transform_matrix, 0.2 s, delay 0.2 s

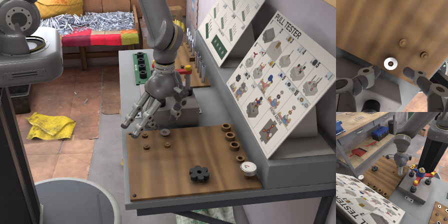R 454 -200 60, -2 -1 -100, -94 -34 2, 45, tips 0 -35 176, 30 125 157, 0 33 178, -30 125 157. Camera 220 -1124 716, 22 81 -55, 97 -26 0
matrix: 0.341 -0.940 -0.019 0.454 -0.940 -0.341 -0.012 -0.200 0.005 0.022 -1.000 0.060; gripper: 0.045; thumb: 0.000 -0.035 0.176; index: 0.030 0.125 0.157; middle: 0.000 0.033 0.178; ring: -0.030 0.125 0.157

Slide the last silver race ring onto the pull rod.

matrix: 0.341 -0.940 -0.016 0.454 -0.940 -0.341 -0.013 -0.201 0.007 0.020 -1.000 0.053
